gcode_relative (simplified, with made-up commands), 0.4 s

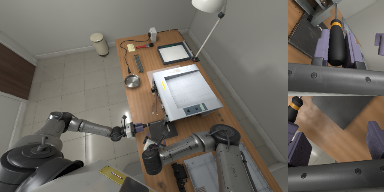R 233 -42 195, 47 -1 -88, -2 -100 0, 94. L 276 72 128, 63 -78 0, -54 -44 72, 24. Base. Head 24 66. Camera 214 24 827, 37 17 -91, 41 -91 0

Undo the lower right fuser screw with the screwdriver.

T2 G91 G1 X2.1 Y1.0 Z0.8 A34.6 B-34.8 C-11.4 S0.3
